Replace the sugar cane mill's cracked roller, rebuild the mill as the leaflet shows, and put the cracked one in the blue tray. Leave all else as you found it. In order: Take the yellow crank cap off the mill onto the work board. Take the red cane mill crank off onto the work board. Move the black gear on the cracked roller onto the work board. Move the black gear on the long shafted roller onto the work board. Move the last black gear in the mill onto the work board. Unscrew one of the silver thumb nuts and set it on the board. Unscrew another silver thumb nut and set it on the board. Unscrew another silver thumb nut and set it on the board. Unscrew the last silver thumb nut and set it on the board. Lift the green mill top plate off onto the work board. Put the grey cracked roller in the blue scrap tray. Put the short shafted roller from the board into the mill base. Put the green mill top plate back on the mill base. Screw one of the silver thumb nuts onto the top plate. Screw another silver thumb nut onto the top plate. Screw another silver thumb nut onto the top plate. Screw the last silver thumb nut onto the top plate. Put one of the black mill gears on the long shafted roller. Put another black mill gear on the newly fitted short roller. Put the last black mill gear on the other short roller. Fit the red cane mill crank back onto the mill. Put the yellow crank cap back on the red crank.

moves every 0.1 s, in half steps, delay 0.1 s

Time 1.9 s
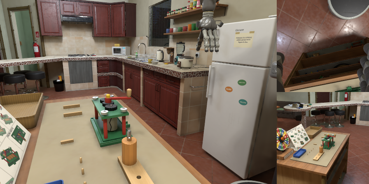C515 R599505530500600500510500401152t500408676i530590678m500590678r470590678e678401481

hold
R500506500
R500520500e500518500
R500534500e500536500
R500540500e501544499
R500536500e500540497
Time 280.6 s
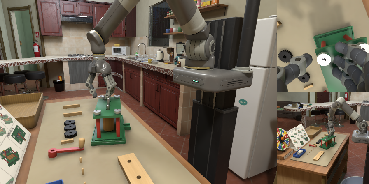C515 R449562468500600500598500481043t500466676i530532678m500533678r470532678e521436430

R500458500
R501464499
R500480500
hold
hold
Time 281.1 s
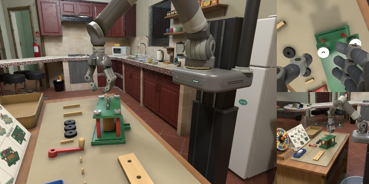C515 R450553468500600500598500481043t500466676i530533678m500533678r470532678e525432432

R500500500
Rt500499500r500501500
Rt500491504i500514503m500508503r500513503
Rt500472506i500543503m500527505r500540504
Rt500454504i500566494m500546503r500575489
Rt500451497i500573479m500548497r500569483
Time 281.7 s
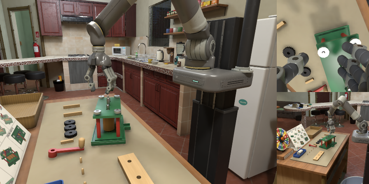C515 R450553468500600500598500481073t500452680i530558682m500548682r470556683e525432432

Rt500464495i500545483m500534495r500553476
Rt500479494i500524486r500523486
Ri500511492r500513490
Ri500510492r500506495
R499500499500498500500t500502499m500496499
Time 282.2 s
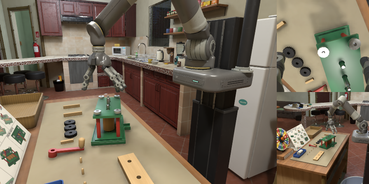C515 R450553468500600500598500481152t500409676i530619661m500590678r470622659e525432432

R490500493500484500500t500511500m500488500
R480500486500464500500t500511500
R464500477500442500500t500511499m500489499
R454500470500424500500t500508499m500490499
R448500464500412500500t500507500m500489500
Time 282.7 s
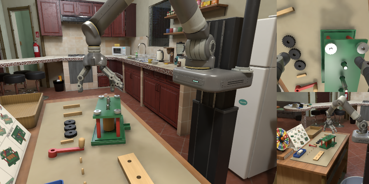C515 R444553464500600500599500515131t500421676i530625657m500576678r470624657e523432434

R446500461500406500500t500506500m500488500
R444500460499406501500t500506500m500488500
R444500460499406501500t500507500m500488500
R448502461499404501500t500508499m500488500
R451506464499404501500t500508499m500488500
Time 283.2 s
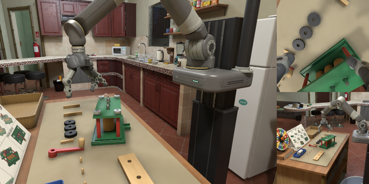C515 R429553453501600500550499587105t500430676i530625657m500558678r470624657e515435440

R456514468499406501500t500509500m500488500
R460520472499406501500t500509500m500495500
R467528476499406501500t500510500m500495500
R474536481500404500500t500510500
R480544486500404500500t500510500
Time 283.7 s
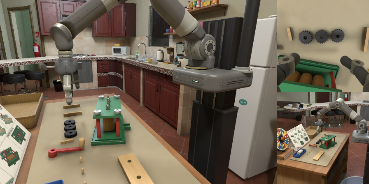C515 R418559445501600500462500592081t500442676i530625657m500546678r470624657e505441446

R486550489499406501500t500510500
R491556494499406501500t500502500i500499501m500495500r500499501
R499562499499406501500t500502500i500500499m500499500r500500499
R500562500499412501500t500502500i500499500m500497500r500499500
R500554500500422500500t500503500i500501499m500502500r500501499
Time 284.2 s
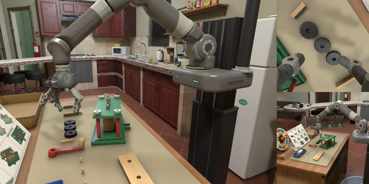C515 R415574443500600500404500526069t500450676i530624657m500543678r470623658e497449452

R500540500500442500500
R500526500500464500500i500501500
R501512501499482501500
hold
hold
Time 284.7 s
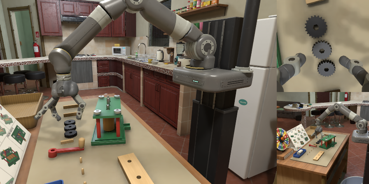C515 R415582443500600500401500486068t500453676i530626656m500544678r470625657e493453457

hold
R499518499500486500500
R500536500500470500500
R500544500500464500500
R500542500500466500500t500504500m500496500
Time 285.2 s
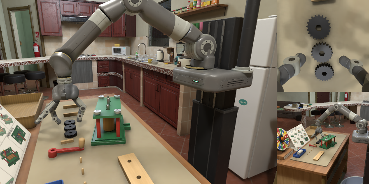C515 R415587443500600500404500472068t500453676i530625657m500544678r470625657e491455458

R501534499500480500500t500505500m500495500
R501526501t500505500
R500514500m500495499r500499501
Rt500513498i500497503m500481496r500494505
Rt500521495i500493506m500470492r500493506
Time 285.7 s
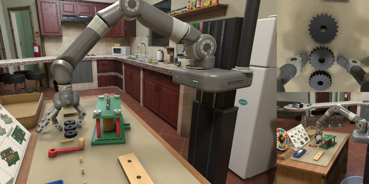C515 R415594443500600500408500461058t500457676i530625657m500538678r470624657e488460459

Rt500524494i500491508m500468490r500493506
Rt500529491i500492507m500463485r500492506
Rt500528491i500492506r500492506
Rt500530490i500492506m500461484r500492506
Ri500494504r500492505
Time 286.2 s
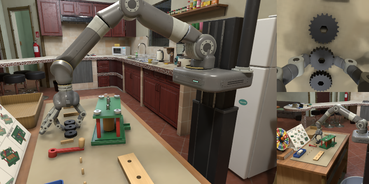C515 R415594443500600500408500461044t500463675i530612667m500530676r470613666e488460459

Rt500530491r500492505
Rr500492505
R500496500t500529491i500497501r500492505
R500480500i500496502
R500458500i500495503r500497502
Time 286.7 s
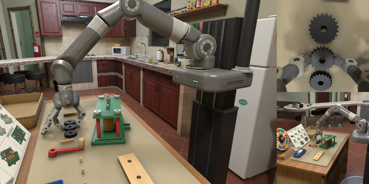C515 R415594443500600500408500461044t500464675i530606671m500531677r470601674e488460459

R499430501500504500500i500493503m500459483r500499500
R500410500500506500500
R500400500500508500500
R503398500501510499500i500495502r500498501
R507396501501510499500
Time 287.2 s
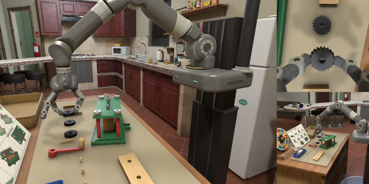C515 R415572443499600500406499465044t500464675i530598674m500531677r470599675e495449460

R517398503500510500500
R541412506500512500500
R565428510500512497500
R584454514500510497500
R596478515501510499500
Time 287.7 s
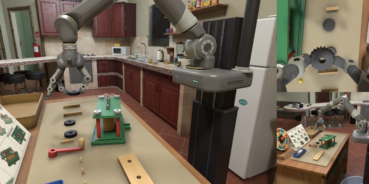C515 R426549445499600500403499476044t500464675i530595676m500531677r470597676e509432461

R602492515501510499500
R601496514500510497500
R598500517500510497500
R591500515501508499500
R571500510501506499500
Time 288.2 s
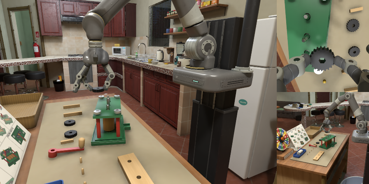C515 R453547449500600500401500485044t500464675i530595676m500531677r470597676e528418464

R547498506499504499500
R521500504
R506500503
R500498500501500499500
hold
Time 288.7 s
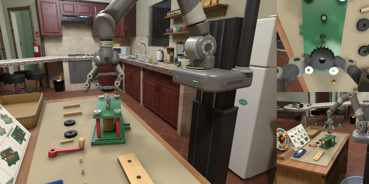C515 R462547451500600500401500487044t500464675i530595676m500531677r470597676e536414466

hold
R503504483
R504508465
R505514460500502500500
R504518470
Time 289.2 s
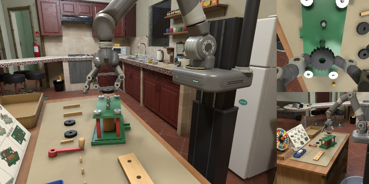C515 R462548446500600500401500487044t500464675i530595676m500531677r470597676e535415464

R503520486
R501520496
R501520499
R500518500
R499510501
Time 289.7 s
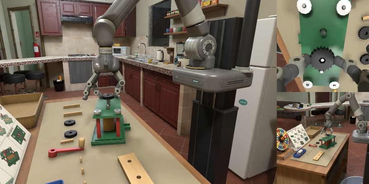C515 R463554443500600500401500488044t500464675i530595676m500531677r470597676e532417462

hold
hold
R500514500
R500530500e477510500
R500534500
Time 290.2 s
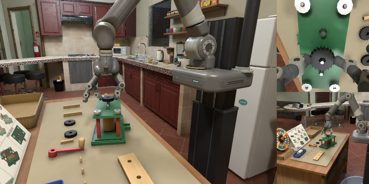C515 R463558443500600500401500488044t500464675i530595676m500531677r470597676e530418461

R500526500t500521494m500468488r500499500
R503514500t500507498m500489497r500499500
Rt500499500m500501500r500501500
R500498500t500498500m500502500r500501500
Rt500497500m500503500
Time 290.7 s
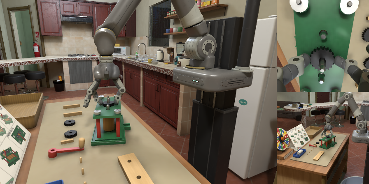C515 R463562443500600500401500488048t500462675i530595676m500533677r470597676e526419461

Rt500496500m500503500
Rt500492500i500514493m500509500r500513492
Rt500494501i500517491m500508501r500516491
Ri500521488r500516490
Ri500517488r500514490
